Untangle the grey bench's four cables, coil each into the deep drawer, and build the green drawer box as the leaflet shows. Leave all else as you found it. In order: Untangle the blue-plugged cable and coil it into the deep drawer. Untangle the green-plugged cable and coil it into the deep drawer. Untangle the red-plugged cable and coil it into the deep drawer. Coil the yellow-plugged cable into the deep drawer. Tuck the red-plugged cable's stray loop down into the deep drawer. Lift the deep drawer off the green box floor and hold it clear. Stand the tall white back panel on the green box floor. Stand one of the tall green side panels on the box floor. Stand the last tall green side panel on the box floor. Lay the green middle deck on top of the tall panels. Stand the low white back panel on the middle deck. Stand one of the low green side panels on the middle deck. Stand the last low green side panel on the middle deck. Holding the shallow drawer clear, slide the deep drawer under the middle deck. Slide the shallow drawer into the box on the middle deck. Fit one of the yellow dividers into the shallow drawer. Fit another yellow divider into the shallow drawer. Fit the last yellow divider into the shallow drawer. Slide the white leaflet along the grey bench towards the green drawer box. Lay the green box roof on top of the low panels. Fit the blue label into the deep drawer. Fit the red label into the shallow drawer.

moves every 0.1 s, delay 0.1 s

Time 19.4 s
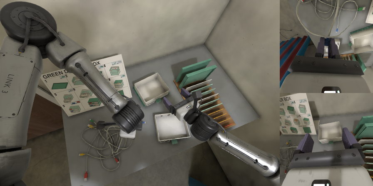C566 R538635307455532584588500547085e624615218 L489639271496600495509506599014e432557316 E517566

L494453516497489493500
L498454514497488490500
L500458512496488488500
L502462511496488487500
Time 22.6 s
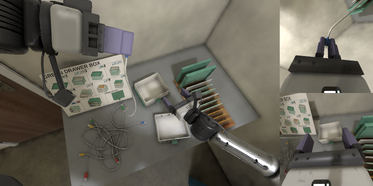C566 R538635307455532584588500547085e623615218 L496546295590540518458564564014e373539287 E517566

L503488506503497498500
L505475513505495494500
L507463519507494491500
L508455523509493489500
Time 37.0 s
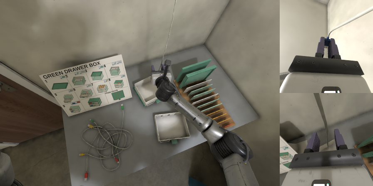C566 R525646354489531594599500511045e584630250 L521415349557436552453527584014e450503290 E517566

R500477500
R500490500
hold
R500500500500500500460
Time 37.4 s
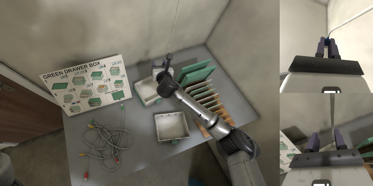C566 R525638354489532594599500511045e587625252 L520415349557436552453527584014e450503290 E517566

R500500500500500500460
R500500500500500500460
hold
hold
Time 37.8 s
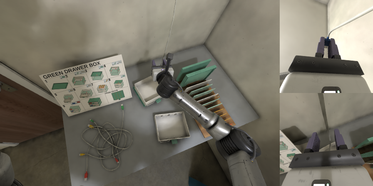C566 R525638354489532594599500511041e587625252 L520415349557436552453527584014e450503290 E517566

R500500500500500500463
hold
hold
hold
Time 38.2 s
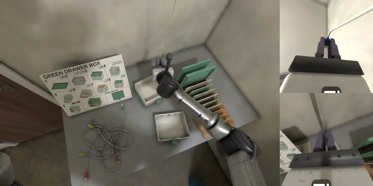C566 R525638354489532594599500511005e587625252 L520415349557436552453527584014e450503290 E517566

hold
hold
hold
hold
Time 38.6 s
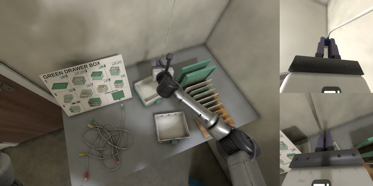C566 R525638354489532594599500511003e587625252 L520415349557436552453527584014e450503290 E517566

R496505498502500501500 L497503498497500503500
R490512494506500503500 L493511494493500508500
R484520490510500506500 L487520491490500512500
R481526487512500507500 L483529490488500513500
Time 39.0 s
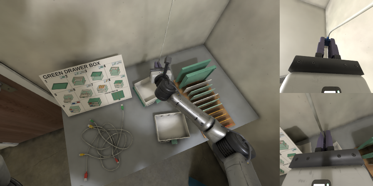C566 R522641353488526596599503512003e585628250 L518418347561444556451528582014e444501289 E517566

R479529486514500507500 L481532488488501513500
R479529485515500508500 L482532487489501513500
R480529484512500507500 L483531486489500513500e464499491
R482530483509500504500 L485531485489500513500e469499491
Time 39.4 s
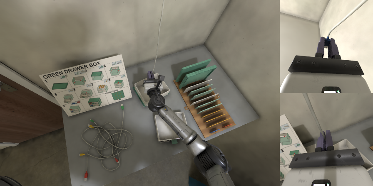C566 R513654347486505599598512513003e571644238 L510431342570467563446533577014e424499286 E517566

R487526484504500501500e479515480 L490526487489500513500e481499493
R495520486497500498500 L498519490489500513500e495496494
R501518488491501495500 L504516490489500512500
R503520488488500493500 L505517489489500512500
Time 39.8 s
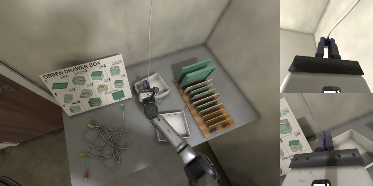C566 R509664340486503599598512513003e562651229 L507442337574491567439534572014e415499283 E517566

R502523487486500492500 L504520490488500513500
R503524488486500492500 L505521491489500513500
R502520491488500494500 L505518493489500512500
R501516493491500495522 L504514495489500512500
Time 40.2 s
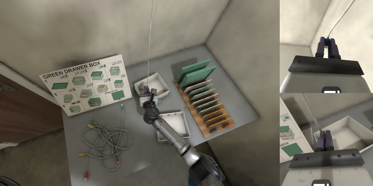C566 R509674335488524596599503512003e567651228 L509451332573517566433533566014e417497282 E517566

R500510495494500497500 L502509497492500509500
R500504498 L501504499496500504500
hold
hold
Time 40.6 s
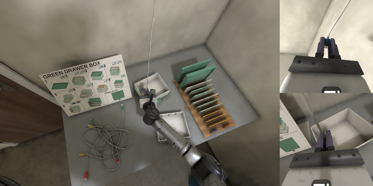C566 R510677333489532594599501511009e568650229 L510454331571531564429533563014e421495281 E517566

hold
R500500500500500500540
R500499492500500500540
R499496480500500500540
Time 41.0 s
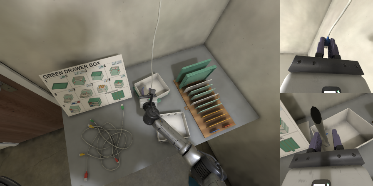C566 R510677333489532594599501511038e568650229 L510454331571531564429533563014e421495281 E517566

R498491469500500500540
R497484465500500500533
R498472475
R499460489
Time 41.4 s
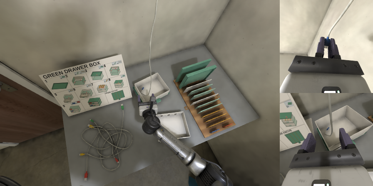C566 R509672319489532594599501511074e573652221 L510454331571531564429533563014e421495281 E517566

R500454500
R500453503500500500465
R499457510
R497463522
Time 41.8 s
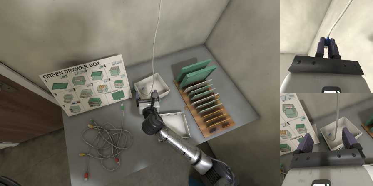C566 R509652319489532594599501511084e578649225 L510454331571531564429533563014e421495281 E517566

R496472529
R497482526
R498491517
R499497507
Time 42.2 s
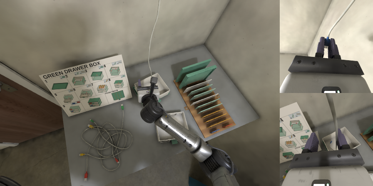C566 R507642330489532594599501511050e576644236 L510454331571531564429533563014e421495281 E517566

hold
R501500499500500499460
R500500500500500500460
R500500500500500500460
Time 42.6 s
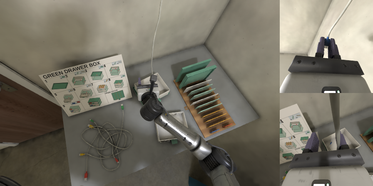C566 R507641331489532594599500511050e575643238 L510454331571531564429533563014e421495281 E517566

hold
hold
R500500500500500500460
hold
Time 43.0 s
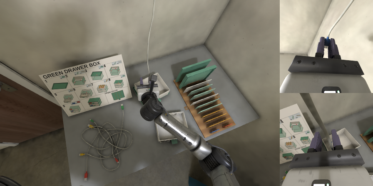C566 R507641331489532594599500511027e575643238 L510454331571531564429533563014e421495281 E517566

hold
hold
hold
hold
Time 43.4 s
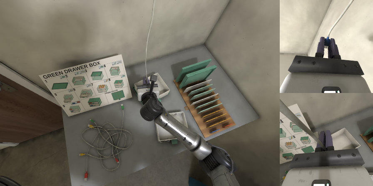C566 R507641331489532594599500511003e575643238 L510454331571531564429533563014e421495281 E517566

hold
hold
R505512502 L505512501497500503500
R509525504 L509525502494499506500e504500501
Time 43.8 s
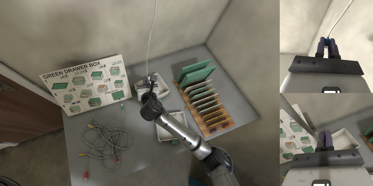C566 R507642331489532594599500511003e575643238 L510454331571531564429533563014e421495281 E517566

R508532501 L508532499492499507500e500501501
R505532498 L505532496492499507500e498503503
R510529502 L510530501492499507500e507503505
R519525510 L519526507492499507500e520502506
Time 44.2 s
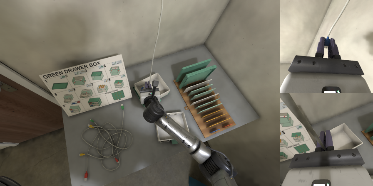C566 R511655331489532594599500511003e576646233 L514468331566545560425532558014e422496282 E517566

R529519517 L528519514492499507500e535501506
R532514521 L531515519492499507500e546502506
R531514521 L530515519492499506500e547504504
R527517519 L526518517493499506500
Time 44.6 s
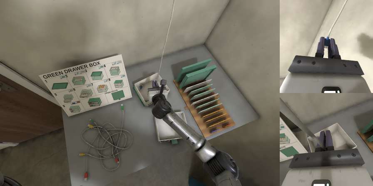C566 R523663339489532594599500511003e580644233 L526476338559559554421531553014e436497285 E517566

R524522516 L523522514493499507500
R522525514 L521526512492499507500
R518524511 L518525508492499507500
R513520507500500500522 L513520505493499506500
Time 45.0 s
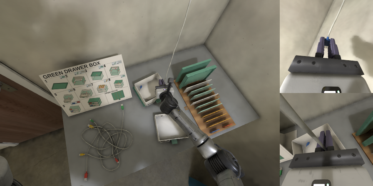C566 R533673346489532594599500511003e581643234 L536487344552571547417529548014e454501286 E517566

R507512504 L507512502496499504500
hold
hold
hold
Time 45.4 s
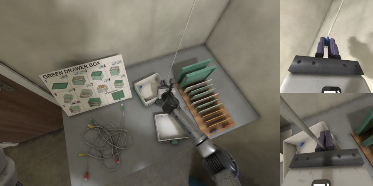C566 R536677347489532594599500512008e579644234 L538491344548576544415527546014e461503286 E517566

R500500500
hold
hold
R501499498500500500540
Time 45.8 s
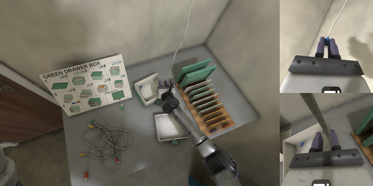C566 R536677347489532594599500511025e579644234 L538491344548576544415527546014e461503286 E517566

R502497488500500500540
R505495477500500500540
R507490468500500500540
R506482468500500500533e524501475
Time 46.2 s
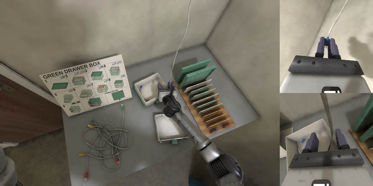C566 R537676340489532594599500511056e583644230 L538491344548576544416527546014e461503286 E517566

R504470480
R501460494
R500455506 L500499501
R499458510501500500465
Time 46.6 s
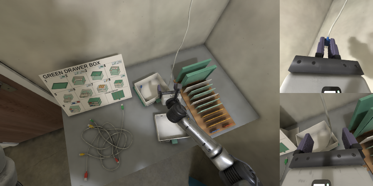C566 R539661333489532594599500511085e593642225 L538490344548576544416527546014e461503286 E517566

R498468513
R498479515
R499489511
hold
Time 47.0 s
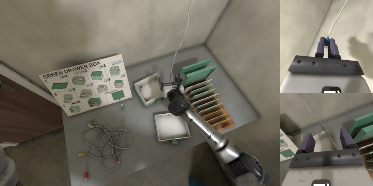C566 R538649339489531594599500511071e596636232 L538490345548576544415527546014e461503286 E517566

hold
R500501500500500500460
R500500501500500500460
R500500500500500500460
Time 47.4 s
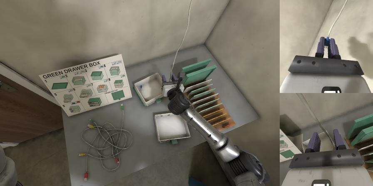C566 R538649339489531594599500511036e596635233 L538490344548576544416527546014e461503286 E517566

hold
hold
hold
hold
